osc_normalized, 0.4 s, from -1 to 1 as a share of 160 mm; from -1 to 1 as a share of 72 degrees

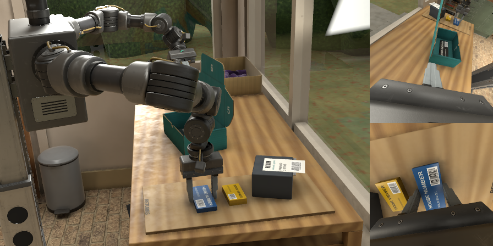R 390 -408 26, 0 0 -100, -99 16 0, 55. L 596 244 183, 1 -82 -57, -100 -1 0, 0. Base. Camera 5 -1458 697, 29 88 -37, 94 -33 -6

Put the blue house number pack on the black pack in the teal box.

[0.008, 0.009, 0.263, 0.000, 0.000, 0.000, 0.05, 0.000, 0.000, 0.000, 0.000, 0.000, 0.000, 1.00, 0.000, 0.000, 0.000]
